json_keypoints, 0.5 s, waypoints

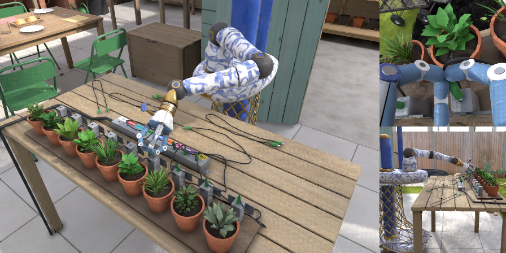R 710 139 131, 87 19 -46, -27 -59 -76, 1, tips 0 -7 133, 8 6 133, -8 3 132. Base. Camera 1183 677 736, -64 -49 -58, -60 80 -1
{"arm": {"points": [606.3, 115.7, 186.8, 712.9, 145.4, 139.3, 707.2, 132.8, 123.3], "thumb": [0.0, -6.7, 132.8], "index": [8.4, 6.2, 133.1], "middle": [-8.2, 2.5, 131.7]}, "base": [0.0, 0.0, 0.000]}

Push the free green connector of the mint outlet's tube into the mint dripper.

{"arm": {"points": [607.0, 118.4, 176.7, 713.5, 147.6, 128.7, 708.0, 135.7, 113.6], "thumb": [0.0, -4.4, 131.3], "index": [4.2, 2.1, 129.7], "middle": [-4.7, 3.0, 130.3]}, "base": [-0.1, 0.2, 0.000]}
